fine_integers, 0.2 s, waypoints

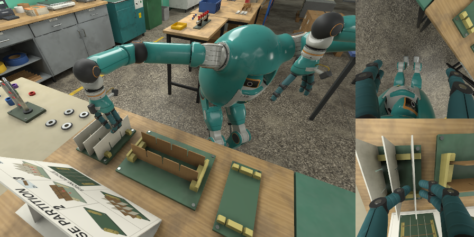R 212 -724 108, 5 6 -100, 70 71 8, 16, tips 0 -17 145, 12 16 146, -12 16 146. L 368 -55 222, 0 0 -100, 0 -100 0, 126, tips 0 75 145, 12 -74 147, -12 -74 147. Base. Camera 744 -642 602, -69 25 -68, 33 94 2
21201,-72352,10809,11788,28851,1123,1619,0,-1713,14518,1151,1632,14608,-1152,1600,14628,36752,-5545,22248,31415,0,-6,12610,0,7513,14545,1152,-7402,14656,-1152,-7403,14656,0,0,0

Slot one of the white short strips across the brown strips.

21336,-72463,9225,11794,28840,1123,986,0,-1313,14518,1152,1282,14608,-1151,1250,14628,36753,-5543,22250,31414,1,-7,12610,0,7513,14545,1151,-7402,14656,-1151,-7403,14656,5,1,-1
